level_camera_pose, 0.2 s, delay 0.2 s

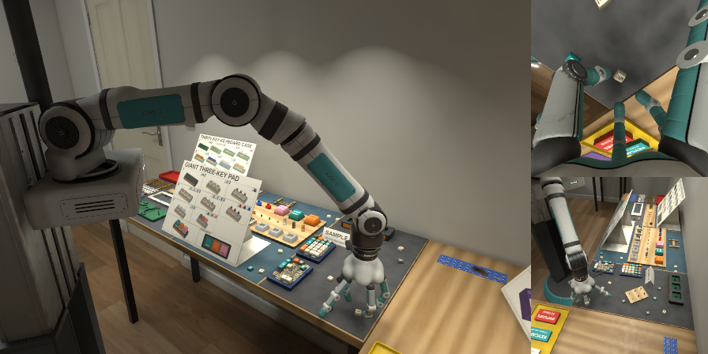R 235 603 680, 0 100 0, 68 0 -73, 50, tips 0 -33 147, 112 -36 130, 19 27 147, -20 27 147, -113 -36 129. Base. Camera 644, -1 34 94, 100 2 0
R559651420500600500568500427050t500500500i500500500m500500500r500500500l500500500 B500500500

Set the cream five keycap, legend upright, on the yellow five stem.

R558657421500600500568500427018t500517500i501500499m490486500r510486500
